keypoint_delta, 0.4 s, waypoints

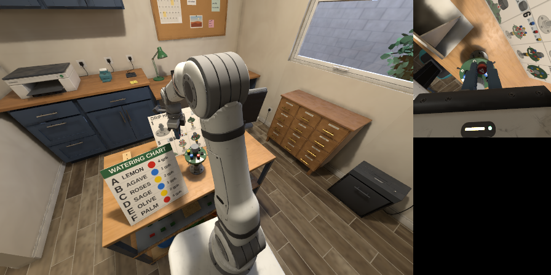R -149 482 537, -1 100 1, 9 0 100, 16. Base. Camera 743, 0 68 73, 100 0 0

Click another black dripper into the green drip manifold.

R595494480504500505500500496 B500500500
